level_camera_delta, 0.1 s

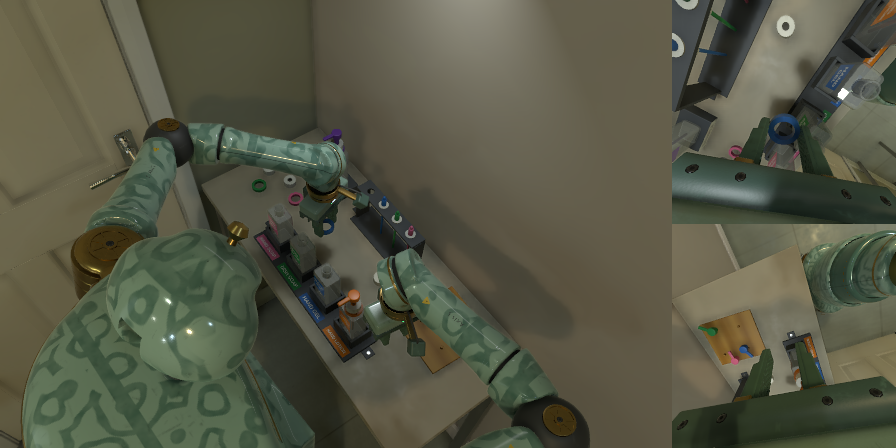R 101 974 436, 0 100 1, -89 1 -46, 30. L -29 1053 733, 1 100 1, -60 1 -80, 37. Base. Camera 2025, 0 82 57, 100 1 0

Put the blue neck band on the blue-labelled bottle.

R502500497499496500500 L502484449499489501495 B500500500
